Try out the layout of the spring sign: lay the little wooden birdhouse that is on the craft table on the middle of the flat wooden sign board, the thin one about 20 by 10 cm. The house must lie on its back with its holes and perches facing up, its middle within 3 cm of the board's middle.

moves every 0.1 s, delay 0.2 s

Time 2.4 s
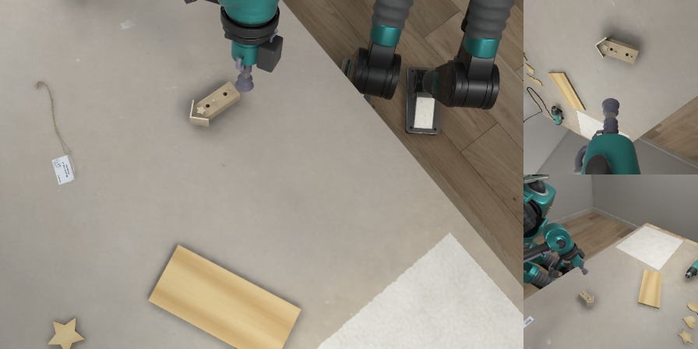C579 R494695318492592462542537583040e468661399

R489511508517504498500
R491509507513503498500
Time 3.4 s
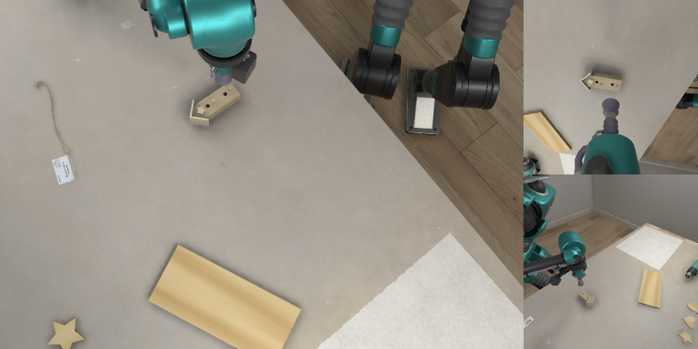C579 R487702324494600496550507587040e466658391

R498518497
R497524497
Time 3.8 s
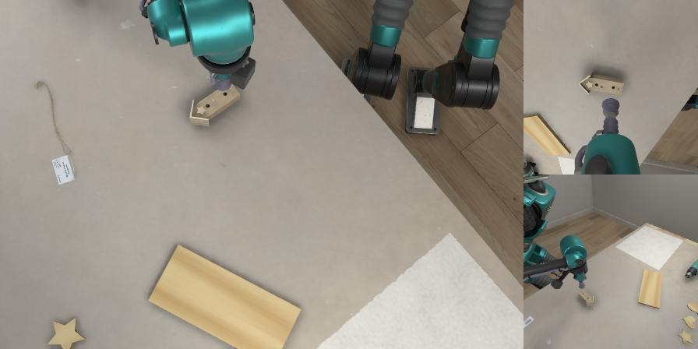C579 R486707323494600496550507587040e466658391

R499516499
R499512500
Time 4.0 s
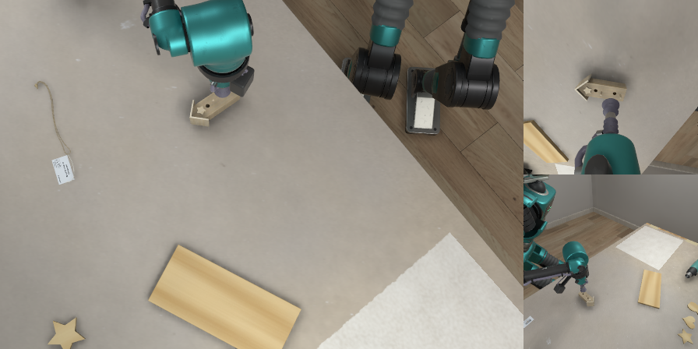C579 R486712322494600496550507587040e466658390

R499510500
R500508499
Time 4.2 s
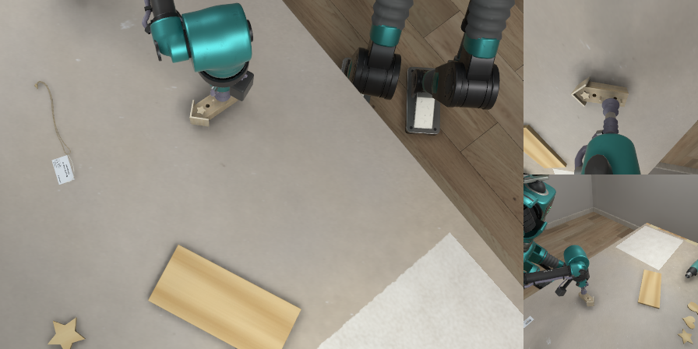C579 R486715322494600496550507587000e466658389

R500507499
R499505500
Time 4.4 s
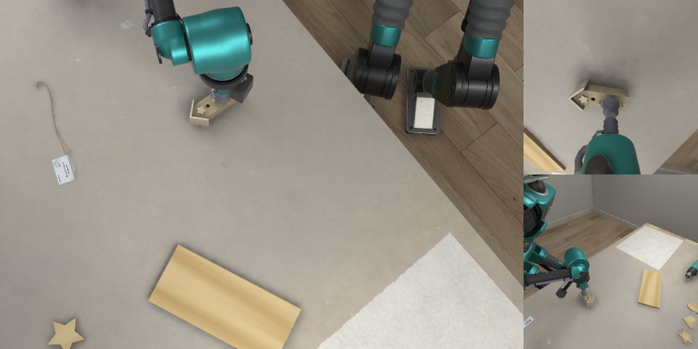C579 R486717322494600496550507587000e466658389

hold
R499499500
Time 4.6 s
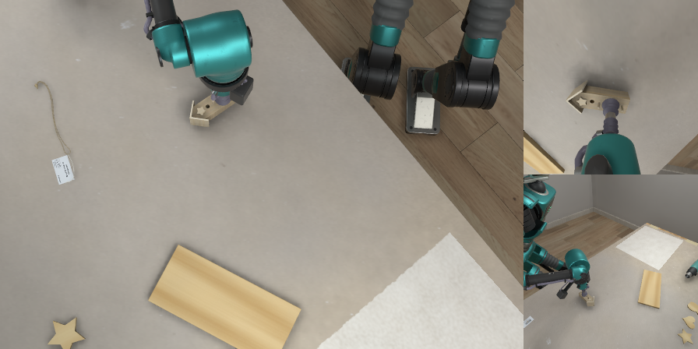C579 R486719322494600496550507587000e466658388

R500494501
R500487500
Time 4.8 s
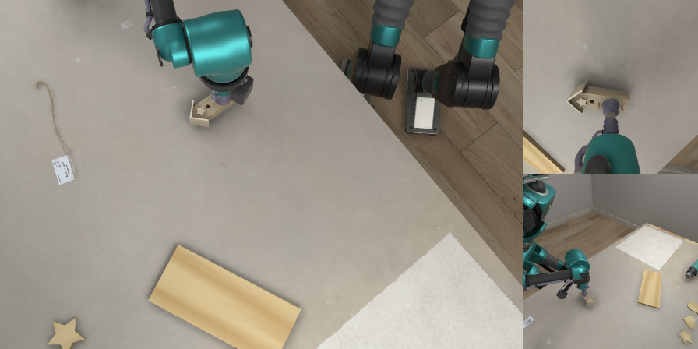C579 R486719322494600496550507587000e466658388

R500482500
R500485500
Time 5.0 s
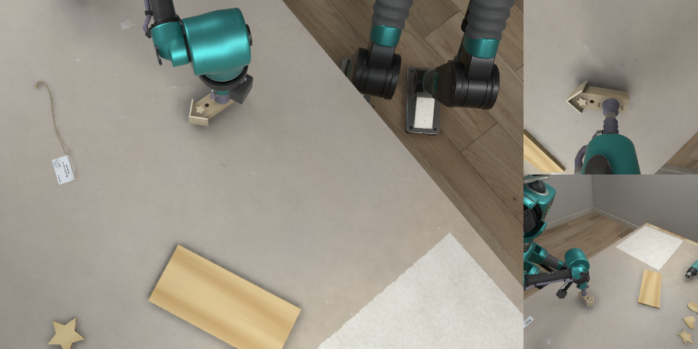C579 R486717322494600496550507587000e466658389

R500493500
hold
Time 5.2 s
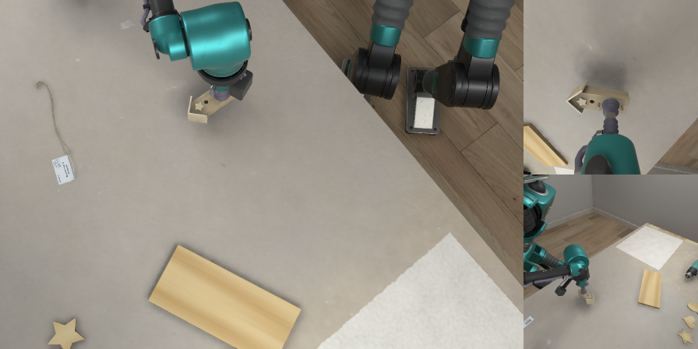C579 R486713322494600495549507587000e466658389

R500500500
hold
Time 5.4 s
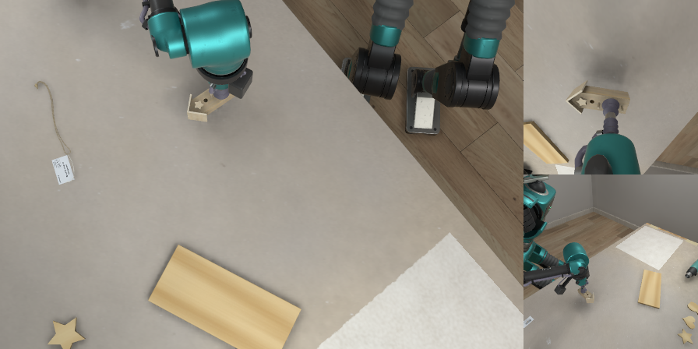C579 R486712322494600496549507587000e466658390

R501499492500501500500
R502498480500503500500
R503498467500504500500
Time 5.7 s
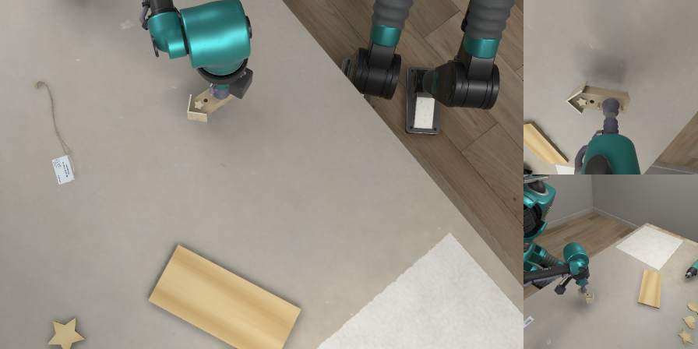C579 R486712322494600496550507587000e466658390

R503498457500504500500
R504498452499504500500e502494450
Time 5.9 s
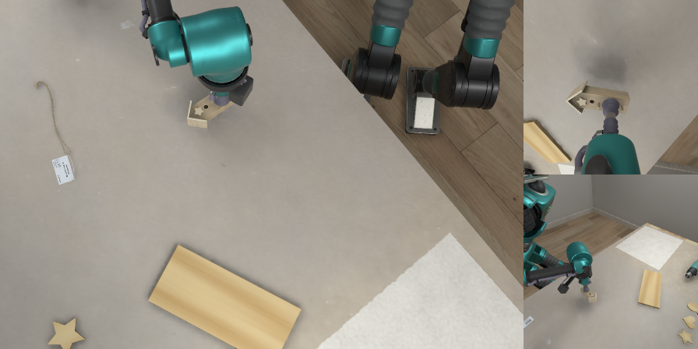C579 R486711318494600496551507586000e465657385

R505498450499504500500e505493451
R504498450499504500500e509494452
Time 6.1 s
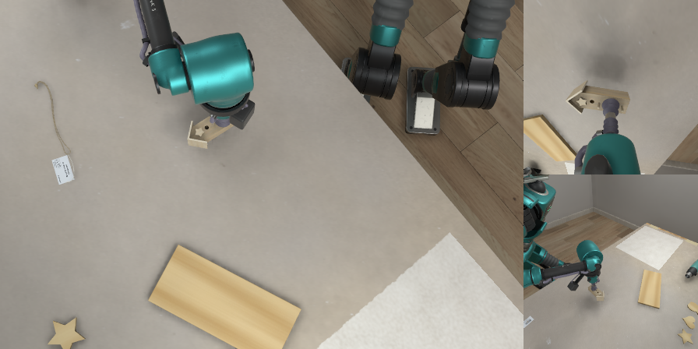C579 R486711309494600497554506584000e465657375

R504499450499504501500e513497452
R504500450499504501500e516497454
